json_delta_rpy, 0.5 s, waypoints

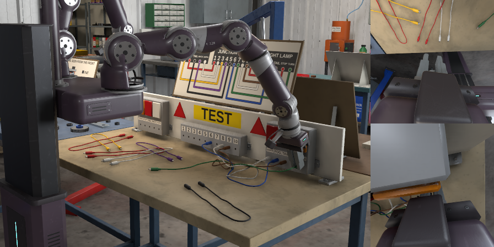R 566 -443 63, 39 0 -92, -1 -100 0, 11. L 301 208 267, -17 4 -98, -25 -97 0, 21. Base. Camera -746 -1299 530, 67 71 -21, 73 -68 0

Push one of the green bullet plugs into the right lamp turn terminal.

{"right": {"position": {"x": 6.8, "y": -0.1, "z": -2.6}, "rotation": {"roll": -0.4, "pitch": -0.9, "yaw": 0.6}, "grip": 0.00}, "left": {"position": {"x": 2.2, "y": 0.8, "z": -0.8}, "rotation": {"roll": 0.2, "pitch": 0.1, "yaw": 0.0}}, "base": {"forward": 0.1, "left": 0.0, "turn_left": 0.0}}
